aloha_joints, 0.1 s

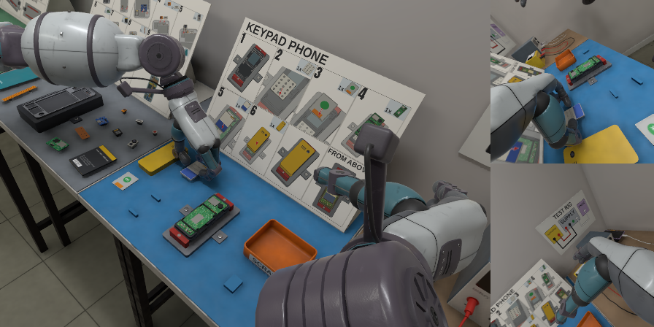R joints 79 64 -16 143 -136 87 -50, 664 -257 293, 66 60 -45, 63 -77 -11, 119, tips 21 -14 152, 30 130 154, 6 130 155. L joints 115 49 -81 99 109 -64 -45, 725 124 10, -1 -1 -100, -1 100 0, 19, tips 25 -31 133, 26 -85 135, 9 -55 92. Torso joints 276. Camera 321 -302 586, 59 43 -68, 65 -75 9
[2.008, 0.863, -1.411, 1.732, 1.904, -1.124, -0.793, 0.16, 0.025, -0.031, 0.133, 0.026, -0.085, 0.135, 0.009, -0.055, 0.092, 1.370, 1.112, -0.279, 2.489, -2.371, 1.524, -0.881, 1.00, 0.021, -0.014, 0.152, 0.030, 0.130, 0.154, 0.006, 0.130, 0.155, 0.276]

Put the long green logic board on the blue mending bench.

[2.026, 0.863, -1.396, 1.742, 1.911, -1.144, -0.773, 0.21, 0.024, -0.027, 0.133, 0.025, -0.089, 0.135, 0.009, -0.055, 0.093, 1.370, 1.112, -0.278, 2.489, -2.370, 1.523, -0.881, 1.00, 0.021, -0.014, 0.152, 0.030, 0.130, 0.154, 0.006, 0.130, 0.155, 0.276]
